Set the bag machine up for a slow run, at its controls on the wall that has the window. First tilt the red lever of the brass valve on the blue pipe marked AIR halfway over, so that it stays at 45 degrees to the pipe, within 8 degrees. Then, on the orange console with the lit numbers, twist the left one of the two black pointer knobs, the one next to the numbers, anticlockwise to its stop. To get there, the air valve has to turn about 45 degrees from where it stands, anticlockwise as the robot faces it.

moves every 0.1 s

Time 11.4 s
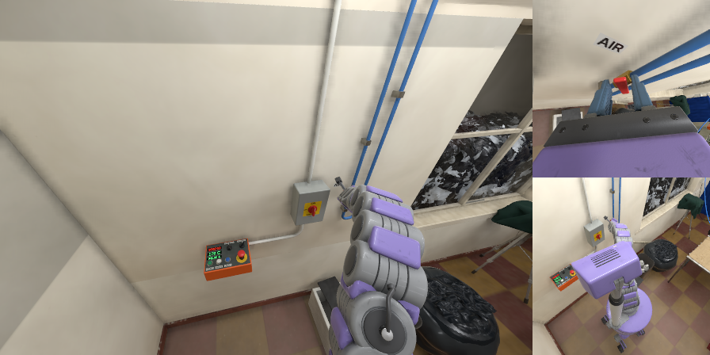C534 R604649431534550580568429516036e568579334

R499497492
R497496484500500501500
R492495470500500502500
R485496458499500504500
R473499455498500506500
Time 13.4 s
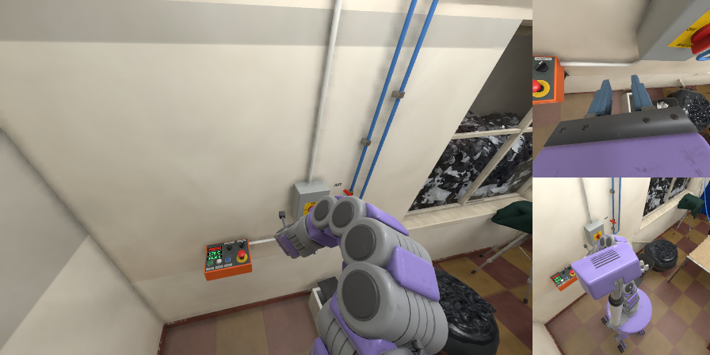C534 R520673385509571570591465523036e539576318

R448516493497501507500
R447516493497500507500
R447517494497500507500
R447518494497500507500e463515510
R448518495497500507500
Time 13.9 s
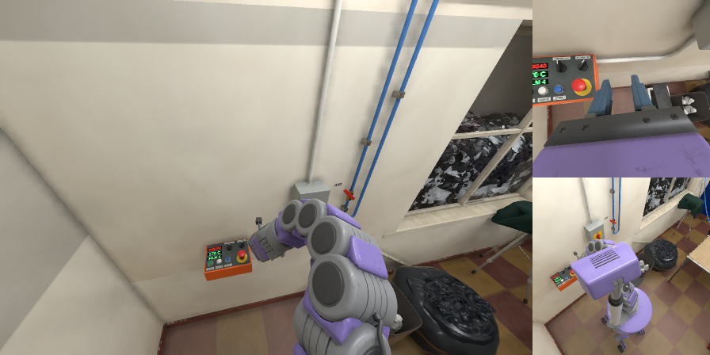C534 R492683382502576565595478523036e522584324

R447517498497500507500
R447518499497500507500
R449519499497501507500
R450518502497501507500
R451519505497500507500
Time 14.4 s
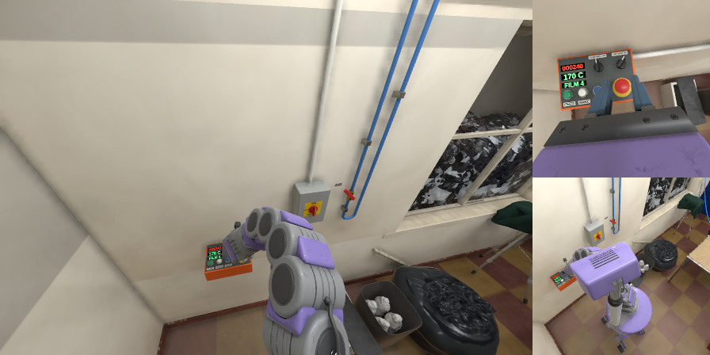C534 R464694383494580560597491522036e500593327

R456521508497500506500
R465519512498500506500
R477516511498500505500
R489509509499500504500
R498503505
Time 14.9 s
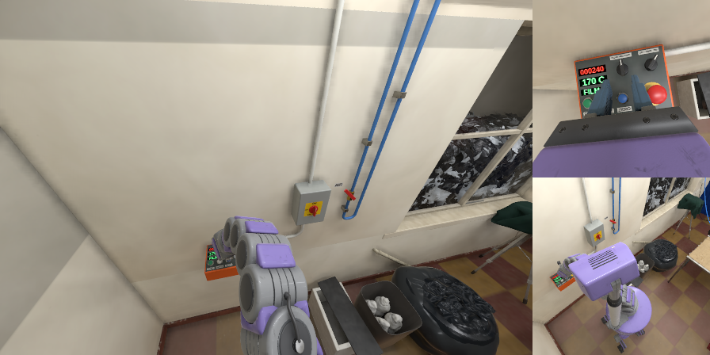C534 R450704388488582556598499521036e484601329

R501498502
hold
hold
hold
hold
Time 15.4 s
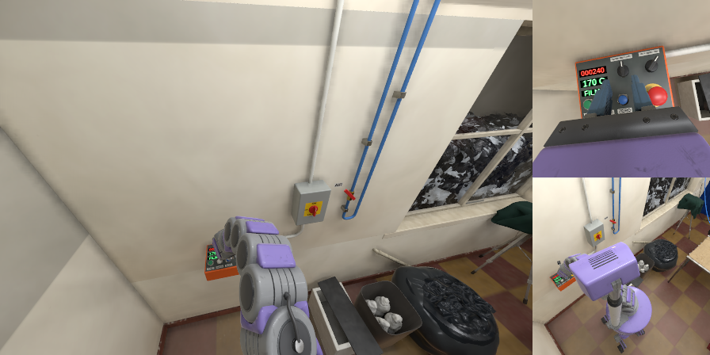C534 R450703389488582556598500522036e484602329

R503498500
R505498500
hold
hold
hold
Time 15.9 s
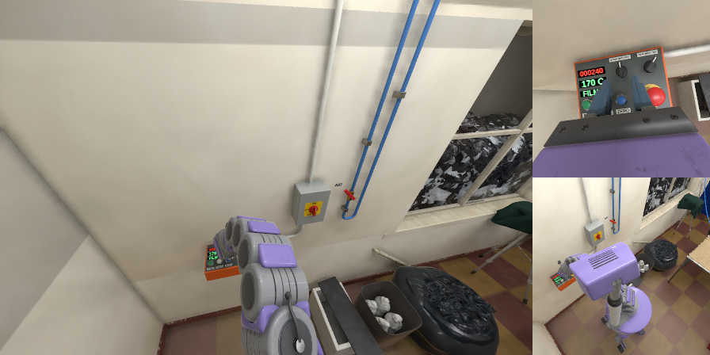C534 R451703389488582557598500522036e485602330

R501503503
R499508508
R497516514
R496521517500500500496
R497522517
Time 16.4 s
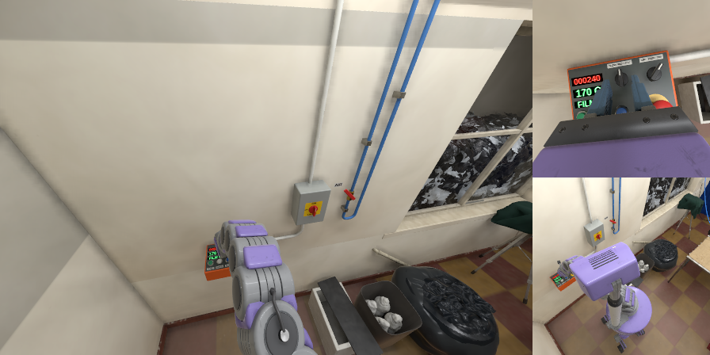C534 R449711396488582556598499521032e479608333

R496518515
R498514508501500501496
R499506505501500501500
R501501501501500500496
hold
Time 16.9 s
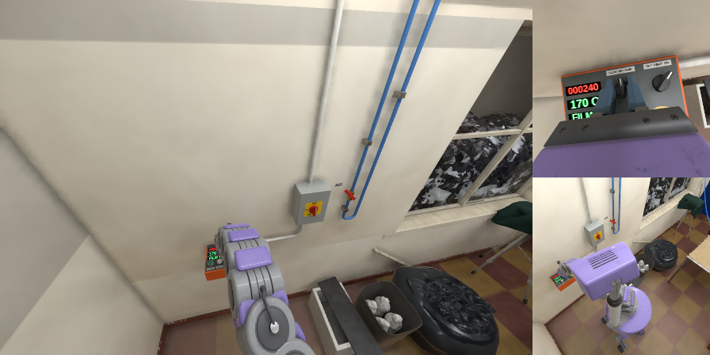C534 R448717400488581557598500521024e475615335

R501499498
R501499498500500500496
hold
R502499499500500500496
hold
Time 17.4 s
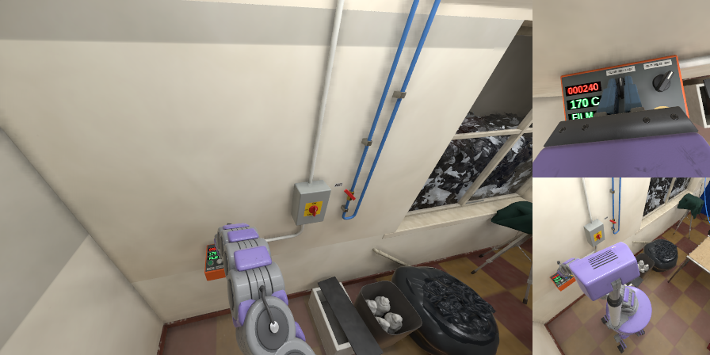C534 R448717400488582557598499521016e475615335

R502498499500500501496
R502498498
R502498498500500500497
hold
R501499498500500500497
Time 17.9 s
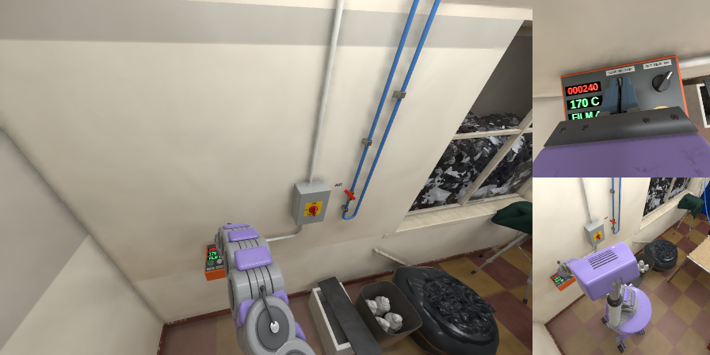C534 R448717400488582557598500521009e475615335

hold
hold
hold
R501498499500497500500
R501498499500494500500
R501498499500489500500
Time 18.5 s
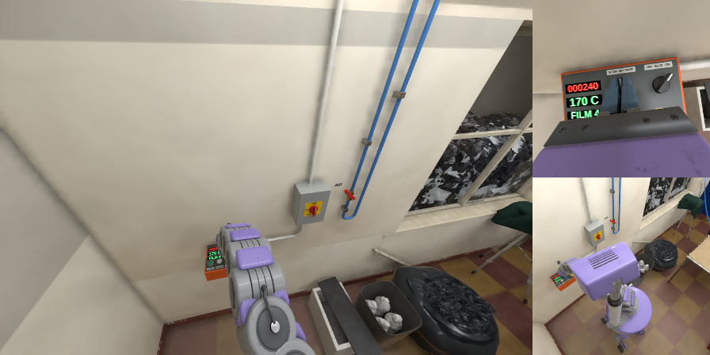C534 R448717400485582556596500527009e476615336

R500498498500485500500
R500498498500483500500
R500498498500483500500
R501498498500483500500
R501498498500483500500
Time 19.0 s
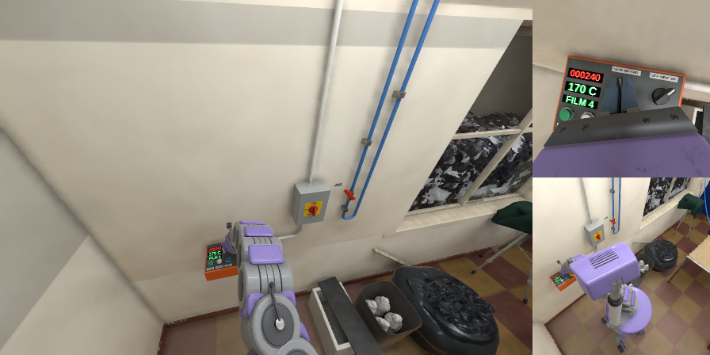C534 R447717400468582548583500555009e486616339

R501498498500483500500
R501498498500483500500
R501498498500483500500
R501498498500484500500
R501498498500485500500
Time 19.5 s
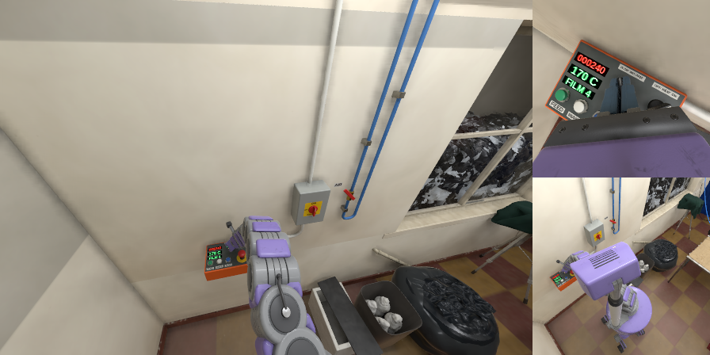C534 R447717400454582536562500579009e492616345

R501498498500486500500
R501498498500490500500
R501498498500494500500
R501498498501496500506
hold
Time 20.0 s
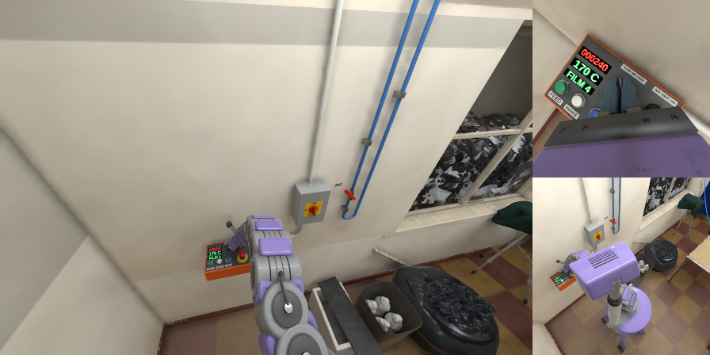C534 R447717399451582531553500585009e495617347

R501498498500496500500
hold
hold
hold
hold
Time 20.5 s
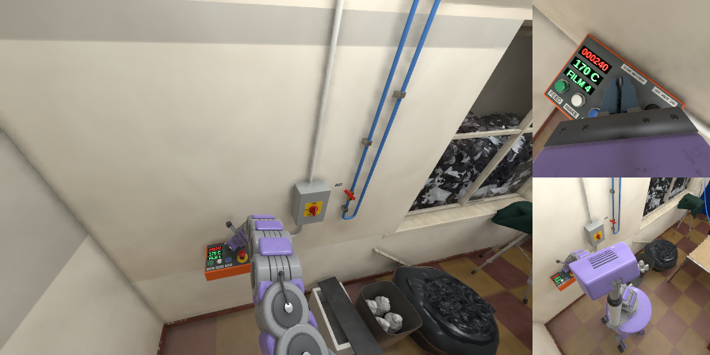C534 R447717399451582530552500585010e495617347

hold
R502498498500498500516
hold
hold
R501498500
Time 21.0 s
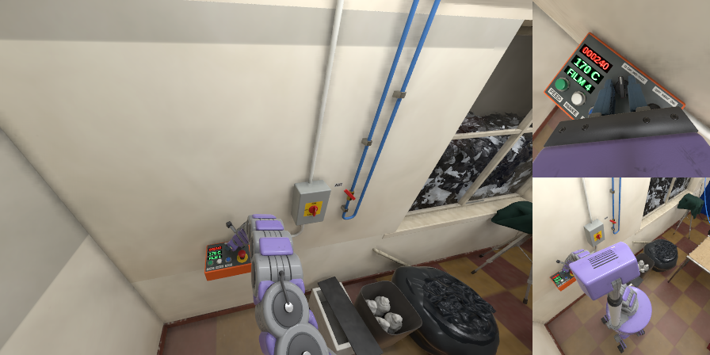C534 R447717399450582529551500586026e496617347

R502495499
R504490497
R508482494500500500507
R512473488
R515469482500500500511
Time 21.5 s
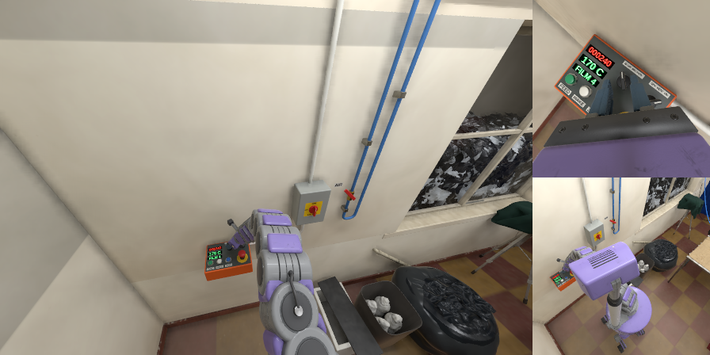C534 R451708395450581530551500586037e500609346

R516467478500499500500
R516468476499499500507
R517468476499499500500
R517471473499498500507
R516472474
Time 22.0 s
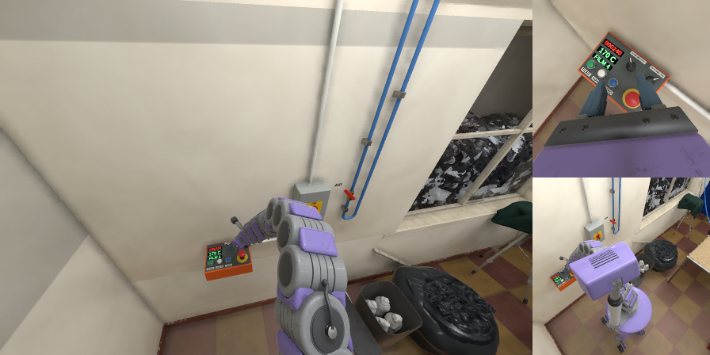C534 R458692383449581530549499587054e513592338

R514478477499499499507
R510484484
R506492489
hold
hold
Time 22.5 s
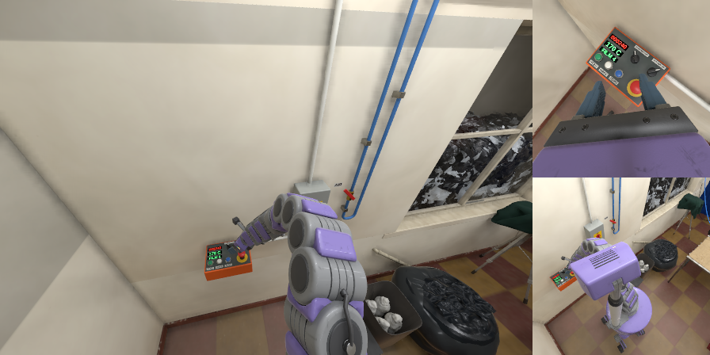C534 R461686377450581529549499587061e517585334

hold
R502498499
hold
hold
hold
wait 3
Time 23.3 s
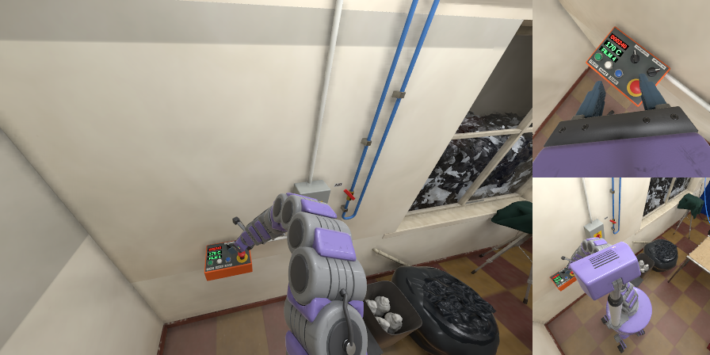C534 R462686377450582529549500587061e517585334

hold
hold
hold
hold
hold
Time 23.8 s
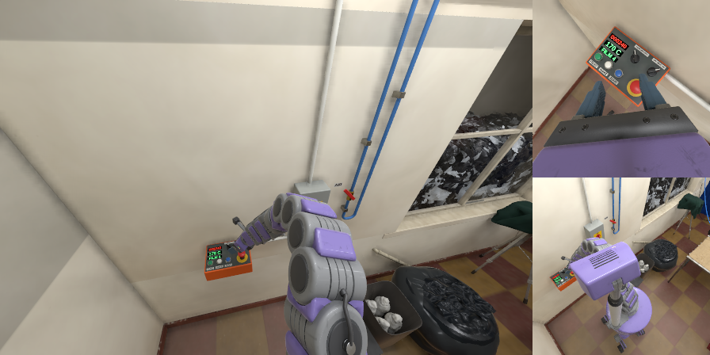C534 R462686377450582529549500587061e517585334

done
